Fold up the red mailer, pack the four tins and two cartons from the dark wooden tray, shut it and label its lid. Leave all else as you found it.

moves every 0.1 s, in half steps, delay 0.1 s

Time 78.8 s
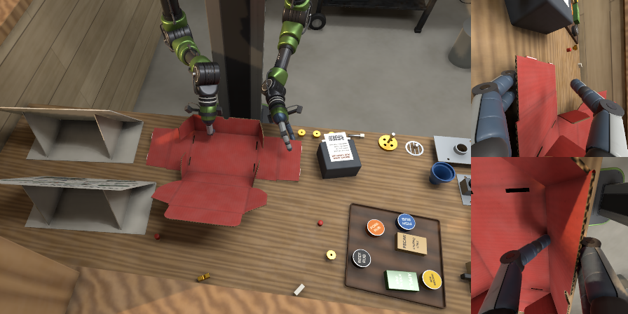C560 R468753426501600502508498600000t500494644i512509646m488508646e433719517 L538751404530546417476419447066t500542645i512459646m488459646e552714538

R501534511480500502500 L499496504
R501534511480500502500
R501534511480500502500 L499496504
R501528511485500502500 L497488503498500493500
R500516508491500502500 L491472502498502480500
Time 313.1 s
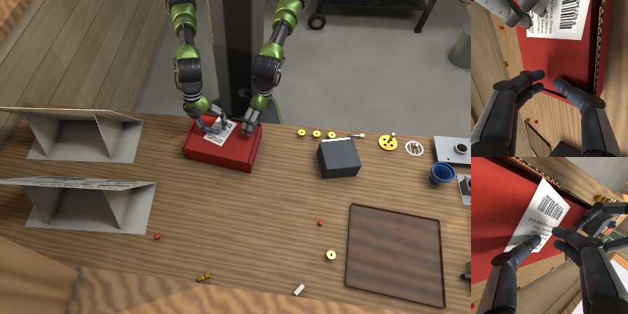C560 R477739420560576477579446529017t500478647i512512647m488513647e443681523 L502740414463570439537571560013t500514644i512484647m488484647e544678518

R541518502t500495502
R530516476t500496502 Lt500507502
R514514452t500497502
R500510431t500495502
R490506422t500494502 Lt500508503
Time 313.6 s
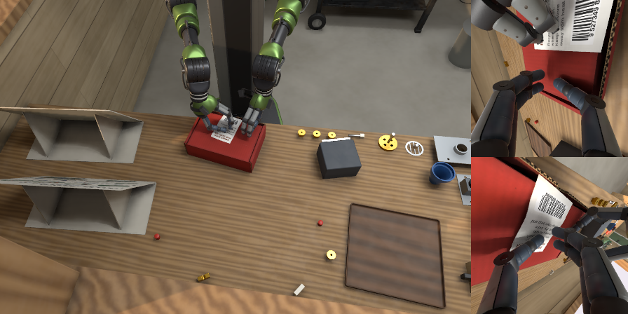C560 R482740416561577478579446529009t500486646i512512647m488513647e445681515 L502740414463570439537571560013t500515645i512484647m488484647e544678518

R487504419t500492502
R483504424 Lt500509503
R475502444
R466502469t500492502
R448504493 Lt500509503
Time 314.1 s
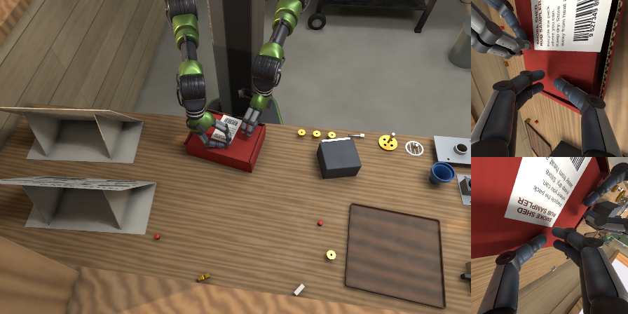C560 R479740400561576479578445529008t500487645i512512647m488513647e446679502 L502740413463570439536571560014t500515645i512484647m488484647e544678518

R435504508 Lt500510503
R440504519t500491503
R455504530 Lt500510502
R479506548
R497506566 Lt500511502
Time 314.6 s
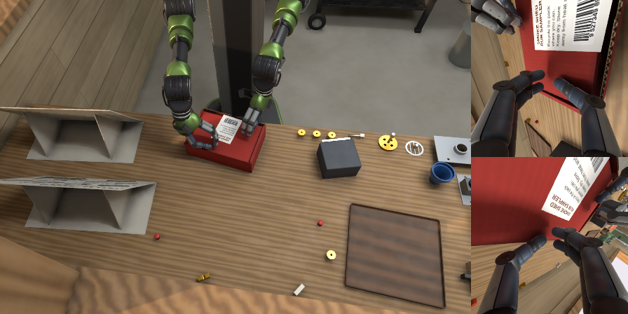C560 R468739403561576478578445529009t500486646i512512647m488513647e444680507 L502740413463570439536571560015t500516645i512484647m488484647e544678518

R511508581
R516508586
R518510587
R515508582 L501506504t500511503
R508494563t500495501 L503490503t500510503
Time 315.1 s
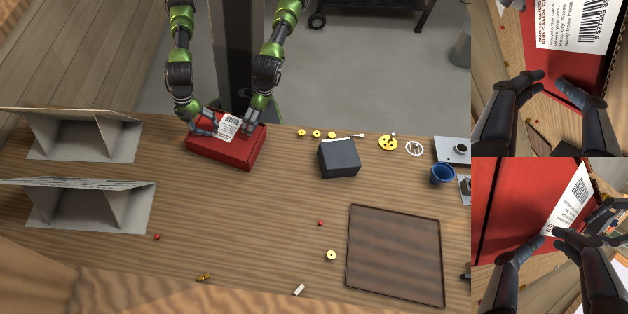C560 R469739418561576477579446529012t500483646i512512647m488513647e443681524 L502740414463570439537571560016t500518645i512484647m488484647e544678518

R499478539t500496501 L507474504
R487462523t500497501 L514460508496500501500
R476452516t500501500 L523454515491500502500t500499500
R471454520t500504499 L531456522487500502500t500493499
R470458522t500506498 L535462523482500503500t500491498
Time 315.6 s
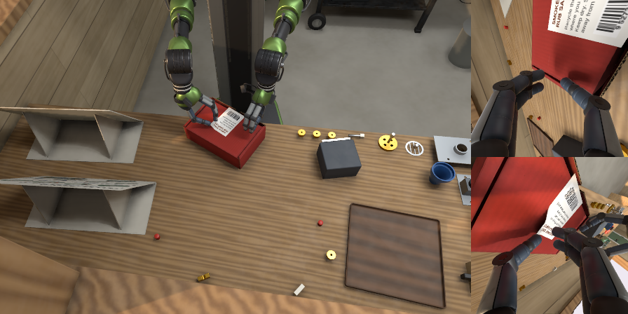C560 R467733426561576479579445528017t500479648i512512647m488513647e443681530 L505733415463569437536573558024t500525647i512484647m488484647e547679524

R478472516t500506498 L526474516
L512488508493500502500
hold
hold
hold
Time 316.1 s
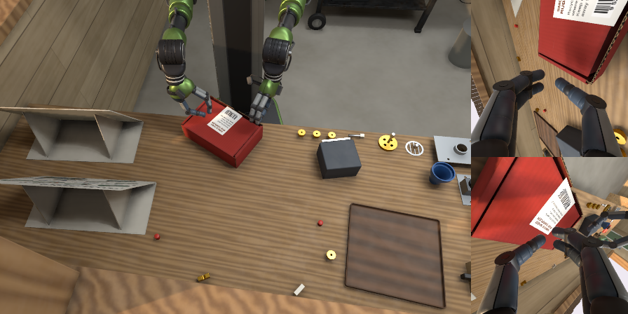C560 R464729428561576479579445528010t500486646i512512647m488513647e443681531 L509729417462564433535577553016t500517646i512484647m488484647e548680528

hold
hold
R500498506 L502498507
R500498506 L502498507
hold
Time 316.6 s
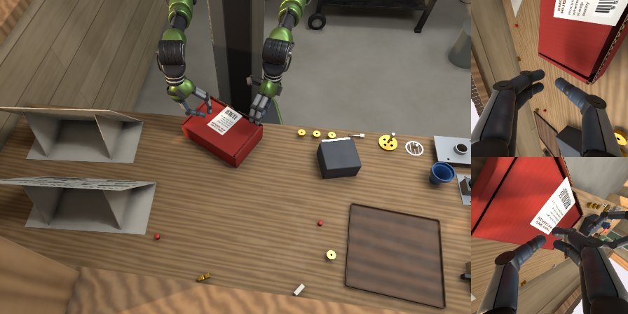C560 R463729428561576479579445528010t500486646i512512647m488513647e443681532 L509729418462564433535577553016t500517646i512484647m488484647e549680529

R501500502
hold
hold
hold
R491506503500512500500 L484506512506510495500
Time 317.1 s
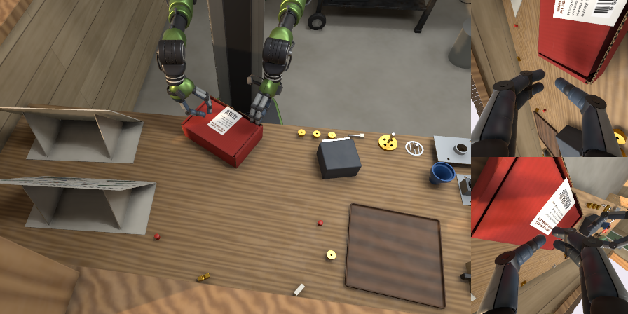C560 R464729428561576479579445528010t500486646i512512647m488513647e443681532 L509729418462564433535577553016t500517646i512484647m488484647e549680529

R480514502500528500500 L467514519513520491500
R470524501500542500500 L450522527520530489500
R466526500500548500500 L443524529522534488500
R466526500499546502500 L446526527521534487500
R468524501499542502500 L454524522518528489500
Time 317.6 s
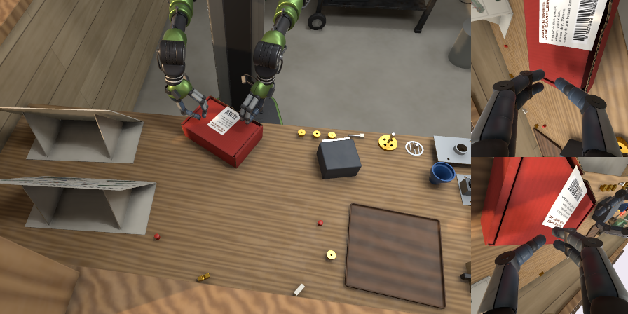C560 R457734428552576462583445505010t500486646i512512647m488513647e443680536 L499734423455575451552566554016t500517646i512484647m488484647e545679522

R479524502500530500500 L470524516512518493500
R489526503500518500500 L486524511507510496500
R497526503 L496524505
R499524502 L501522502500500500500
R500516494500496500500 L502514501500496500500
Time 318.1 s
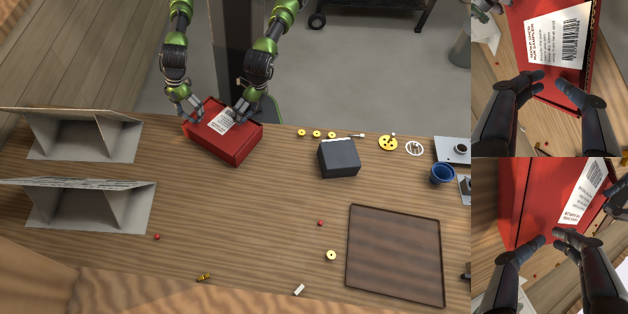C560 R454740428546577455583445493009t500486645i512512647m488513647e443680538 L495739425454579459559561553016t500517646i512484647m488484647e543678518

R499506483500492500500 L501506496500492500500
R499502470500486500500 L498502491500486500500
R498502458500482500500 L496500486500480500500
R497502447500476500500t500496502 L495500482500476500500
R499500441500474500500t500495502 L496500480500474500500
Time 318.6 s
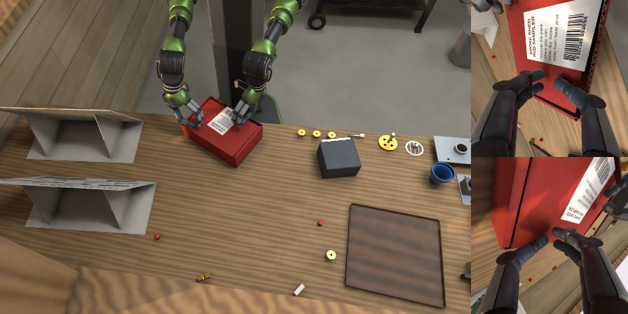C560 R454740421551576461584445502005t500490644i512512647m488513647e444681529 L494740423459579454552561559014t500516645i512484647m488484647e542677517

R501500440500472500500t500494502 L498500480500474500500t500502501
R503500440499472502500t500493503 L497500482498472499500t500503501
R505500443498472501500t500495502 L497500482498474499500
R506496445498474499500t500501500 L496500484500474500500
R506498454500478500500 L498500487500478500500t500504501
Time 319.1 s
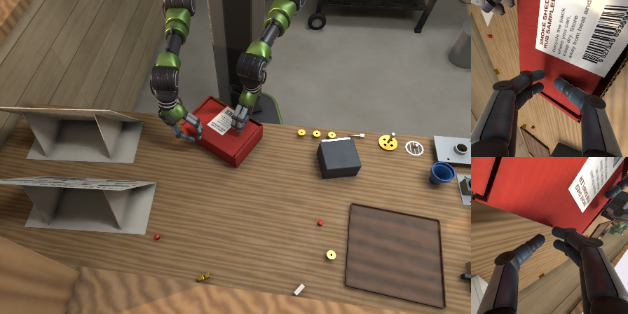C560 R455741407558576472581445520011t500484646i512512647m488513647e443681513 L494740418470579447539561568014t500516645i512484647m488484647e540676514

R506498460500482500500t500502499 L499502489500480500500
R505498468499484502500 L499502489499484502500
R506496475500488500500 L500502492499488502500t500504501
R505496485500492500500 L501502496500492500500
R502498494 L501502498
